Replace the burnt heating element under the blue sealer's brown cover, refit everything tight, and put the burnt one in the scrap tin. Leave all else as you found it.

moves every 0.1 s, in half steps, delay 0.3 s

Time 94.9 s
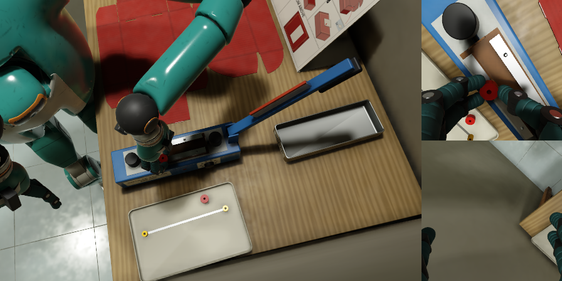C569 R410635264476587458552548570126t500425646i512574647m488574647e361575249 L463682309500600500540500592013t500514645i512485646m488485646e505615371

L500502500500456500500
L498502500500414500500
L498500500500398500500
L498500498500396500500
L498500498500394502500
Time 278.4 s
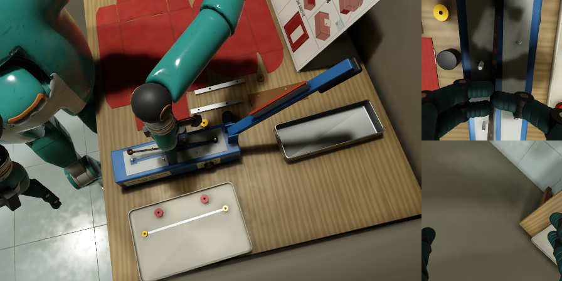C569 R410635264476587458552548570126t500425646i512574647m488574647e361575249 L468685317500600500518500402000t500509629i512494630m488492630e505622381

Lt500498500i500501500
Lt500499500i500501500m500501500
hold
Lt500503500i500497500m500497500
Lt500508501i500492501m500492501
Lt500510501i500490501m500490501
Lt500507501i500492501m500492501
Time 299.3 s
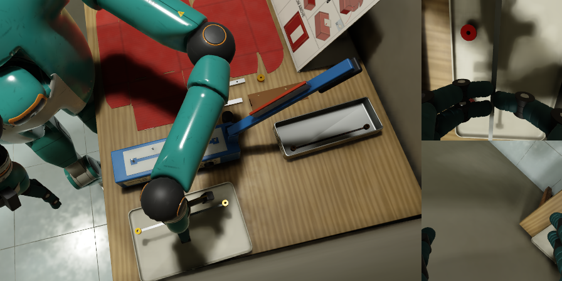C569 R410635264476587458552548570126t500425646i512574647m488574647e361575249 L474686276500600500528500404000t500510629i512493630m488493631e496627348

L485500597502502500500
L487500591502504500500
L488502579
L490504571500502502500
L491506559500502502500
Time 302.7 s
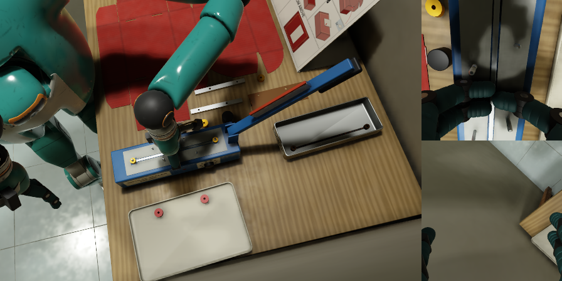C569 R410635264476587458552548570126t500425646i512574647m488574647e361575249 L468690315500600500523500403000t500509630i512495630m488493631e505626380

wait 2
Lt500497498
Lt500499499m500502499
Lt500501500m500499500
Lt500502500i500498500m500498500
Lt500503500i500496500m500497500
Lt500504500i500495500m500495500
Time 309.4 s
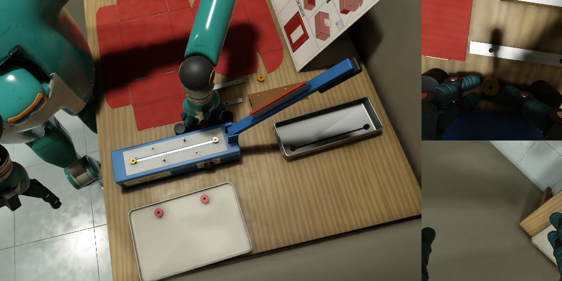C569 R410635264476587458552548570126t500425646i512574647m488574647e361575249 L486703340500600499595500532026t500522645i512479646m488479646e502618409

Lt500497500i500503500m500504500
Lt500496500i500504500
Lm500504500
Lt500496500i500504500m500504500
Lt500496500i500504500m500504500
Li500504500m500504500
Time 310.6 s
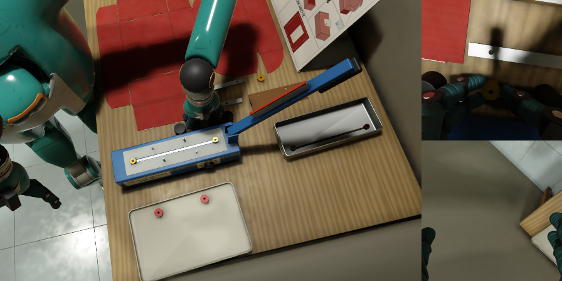C569 R410635264476587458552548570126t500425646i512574647m488574647e361575249 L486704340500600499595500532016t500518646i512485647m488485647e502618409

Li500510496m500510496
hold
hold
L500482500i500510497
L500462500
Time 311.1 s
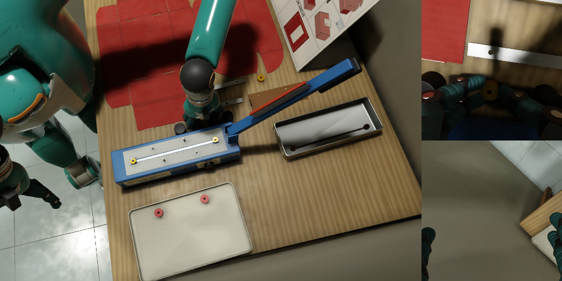C569 R410635264476587458552548570126t500425646i512574647m488574647e361575249 L486704340500600499595500532011t500514644i512486646m488486646e502618409

L500438500
L498420500
L490408495e498446502
L479408485
L454434464
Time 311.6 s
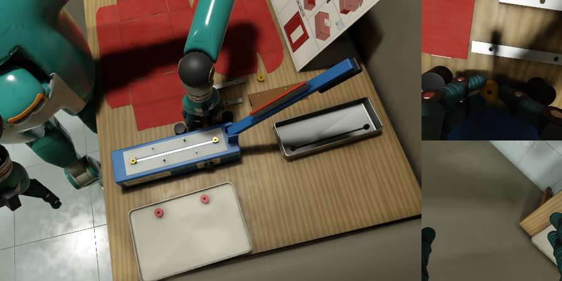C569 R410635264476587458552548570126t500425646i512574647m488574647e361575249 L486696340500600499595500532011t500515644i512486646m488487646e502614410

L433460443
L419490434
L418498430500498500500e514558385
L419500432e504548382
L421500436e494540384
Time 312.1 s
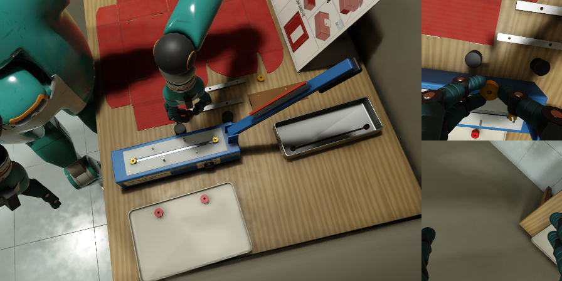C569 R410635264476587458552548570126t500425646i512574647m488574647e361575248 L475676331500600499595500532011t500515644i512486646m488487646e505614397

L429504443
L439500449
L448500459
L456500466
L469500476
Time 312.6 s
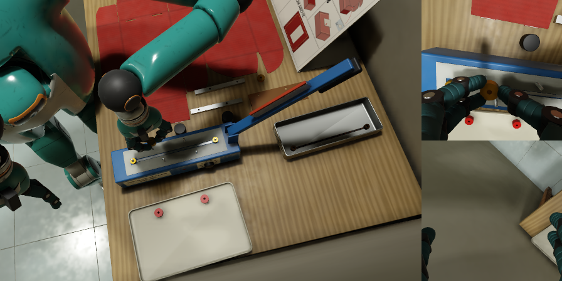C569 R410635264476587458552548570126t500425646i512574647m488574647e361575249 L455676316500600500594500533011t500515644i512486646m488487646e504623372

L479500483
L490500491
hold
hold
hold
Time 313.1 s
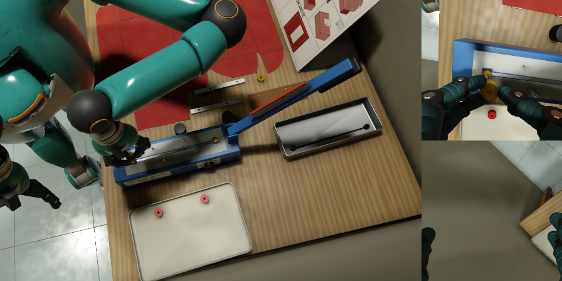C569 R410635264476587458552548570126t500425646i512574647m488574647e361575249 L444676307500600499595500533011t500515644i512486646m488487646e500627357

L500504502
L498508504
L498510506502500500500
L498510506
L498510504
L498512504
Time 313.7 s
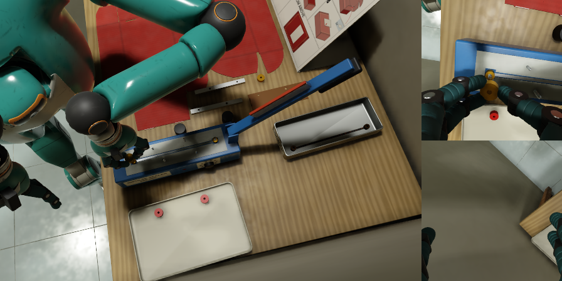C569 R410635264476587458552548570126t500425646i512574647m488574647e361575249 L444678308500600500594500533011t500515644i512486646m488487646e500628357

L498512502
L500512500
L500512500
L500512500
L500510500
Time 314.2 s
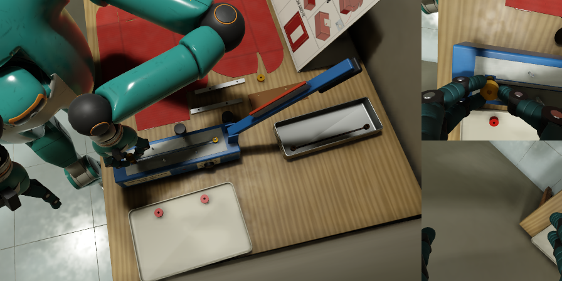C569 R410635264476587458552548570126t500425646i512574647m488574647e361575249 L444681309500600500594500533011t500515644i512486646m488487646e500629358

L500510500
L500512500
hold
L500498500
hold
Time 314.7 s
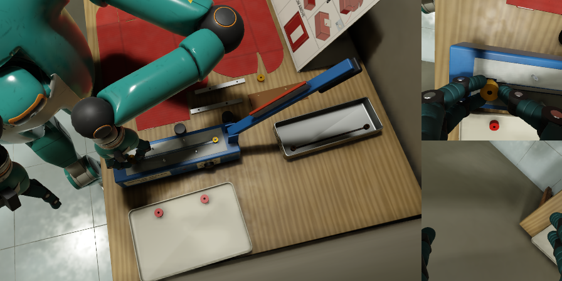C569 R410635264476587458552548570126t500425646i512574647m488574647e361575249 L444683309500600500594500533011t500515644i512487646m488487646e499631358

hold
hold
hold
hold
Lt500490496m500508497
L500500500500506500500t500491497
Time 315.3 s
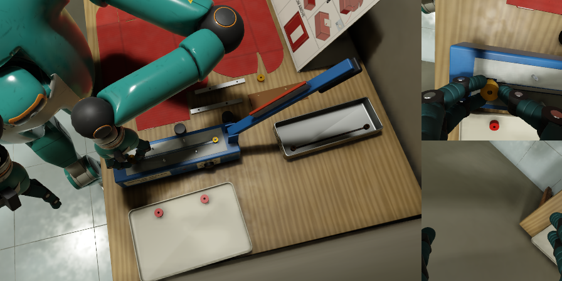C569 R410635264476587458552548570126t500425646i512574647m488574647e361575249 L444683309500600500594500533011t500515644i512486646m488487646e499631358

L500500500500544500500m500507498
L500500500500586500500i500508497
L500500498500606500500
L500500498500608500500
L500500498500608498500
L500502498500608498500t500491497
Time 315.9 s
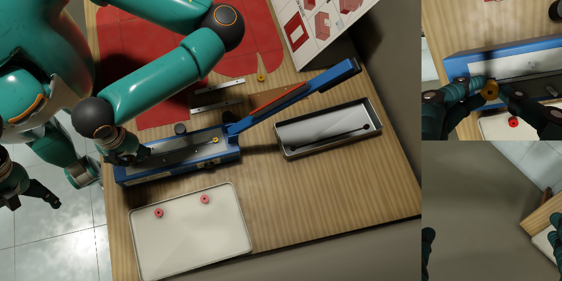C569 R410635264476587458552548570126t500425646i512574647m488574647e361575249 L444683308500600500598500481011t500515645i512487646m488487646e500629358

L498500498502610500500e502482494
L498500498502610500500
L498502498500608500500
L498500498500608500500
L498500500500608500500
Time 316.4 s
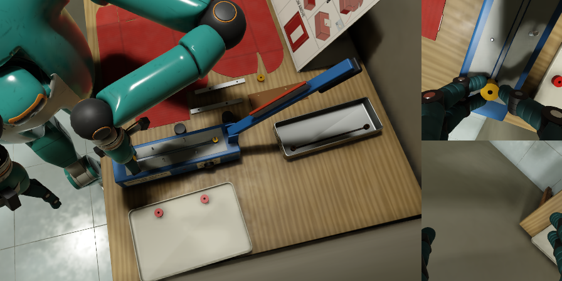C569 R410635264476587458552548570126t500425646i512574647m488574647e361575249 L443683308500600501536501407011t500515645i512487646m488487646e500625357

L498502500500610500500e502484496
L498500500500610500500
L498500500500610500500
L498502500500608500500
L498500502500608500500
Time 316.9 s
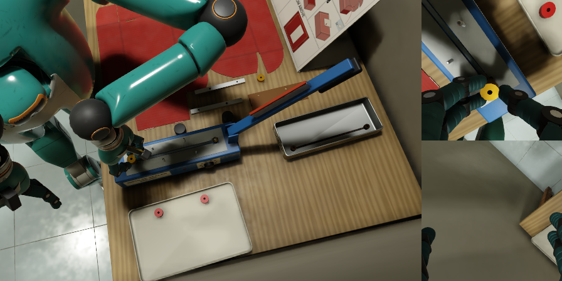C569 R410635264476587458552548570126t500425646i512574647m488574647e361575249 L443683308500600500440500420011t500515645i512486646m488487646e500622356

L498500502500610500500
L498502502500610500500e500484500
L498500502500610500500
L500500502500608500500
L500502502500608500500
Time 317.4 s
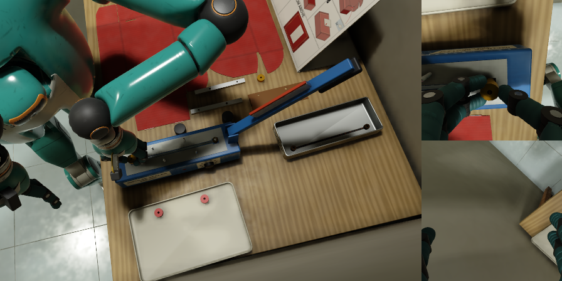C569 R410635264476587458552548570126t500425646i512574647m488574647e361575249 L443683309500600500400500508011t500515645i512486646m488487646e501619356

L500500502500608500500
L500500502500610500500
L500502500500608500500
L500502500500608498500e500484496
L502500500500608498500
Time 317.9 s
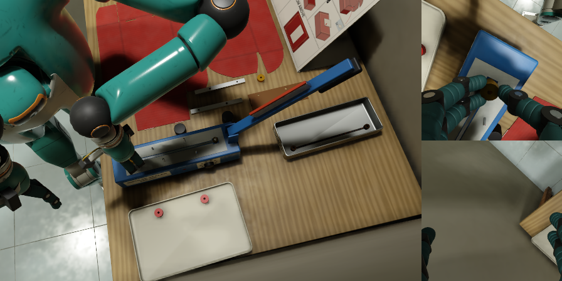C569 R410635264476587458552548570126t500425646i512574647m488574647e361575249 L443683309500600500455500589011t500515645i512486646m488487646e501616356

L502500500502608500500
L502502500502602500500t500494497i500506498m500505498
L500500500500568500500t500498499i500502499m500502499
L500500500500520500500t500501500i500499500m500499500
L498502500500462500500t500502500i500498500m500498500
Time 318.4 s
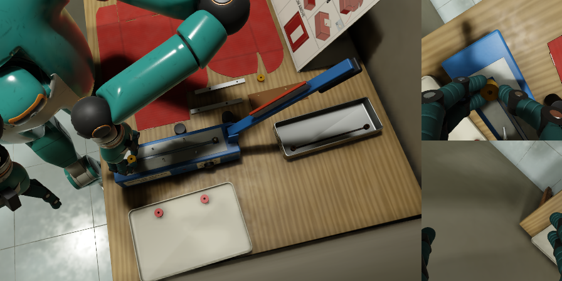C569 R410635264476587458552548570126t500425646i512574647m488574647e361575249 L443683309500600500550500587012t500515645i512486646m488487646e501613356

L498500502500416500500t500503500i500497500m500497500
L498500502500396500500t500504500i500496500m500496500
L498500500500390500500t500504500i500496500m500495500e500506498
L498500498500390500500i500497500
L498500498498392500500
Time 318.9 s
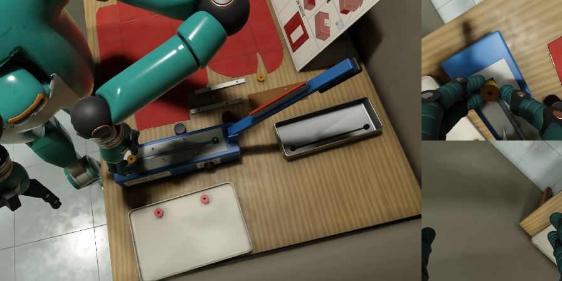C569 R410635264476587458552548570126t500425646i512574647m488574647e361575249 L443683309500600500522500598018t500518645i512484646m488483646e501614356

L498500498498392500500i500498500
L498500500500392500500
L498500498500390502500
L500502498500390502500e500506500
L500500498500392500500
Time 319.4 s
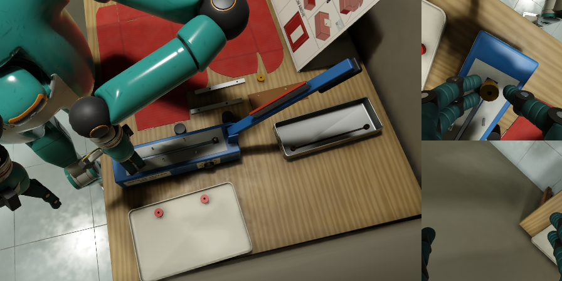C569 R410635264476587458552548570126t500425646i512574647m488574647e361575249 L443683309500600500429500570025t500522645i512480646m488479647e501617356

L500500498500392500500
L500500498500392500500
L502500498500392500500
L502500498498390500500
L502500498498390500500
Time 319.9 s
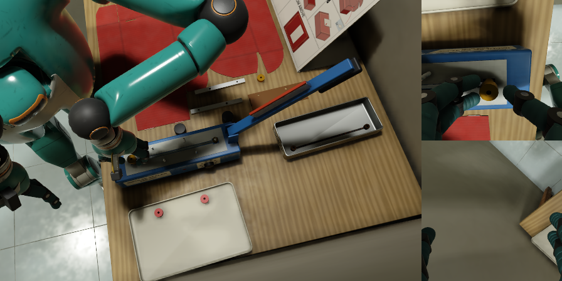C569 R410635264476587458552548570126t500425646i512574647m488574647e361575249 L442683308500600500403500476025t500522645i512479646m488479647e500619355

L502500500500392500500
L502500498500392500500e498506502
L502502500500390500500
L502500500500390500500
L502502502500392502500
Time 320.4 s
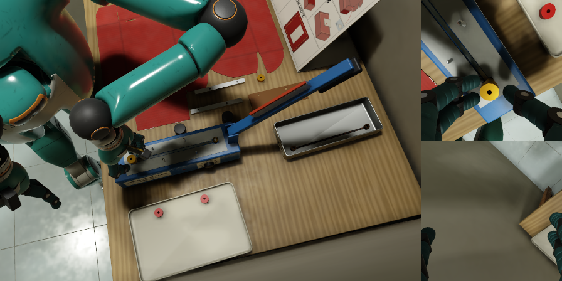C569 R410635264476587458552548570126t500425646i512574647m488574647e361575249 L443683308500600500478500402025t500522645i512479646m488479647e500623356

L502500500498392500500
L502500502500392500500
L500500502500390500500e500508502
L502500502500392500500
L502500502500392500500t500498500i500502500m500502500
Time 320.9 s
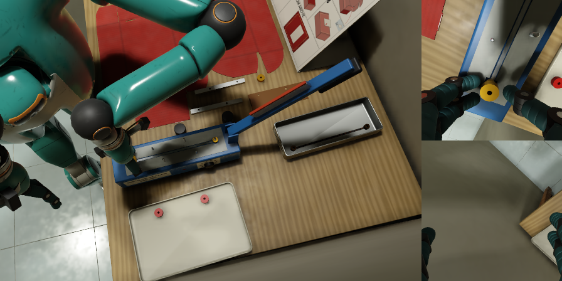C569 R410635264476587458552548570126t500425646i512574647m488574647e361575249 L443683308500600500571500430025t500522645i512479646m488479647e500627357

L500500502500392502500
L500500502498398500500t500498500m500503500
L500500502500434500500t500496500i500504500m500505500
L498500500500474500500t500496500m500505500
Lt500496500i500504500m500505500
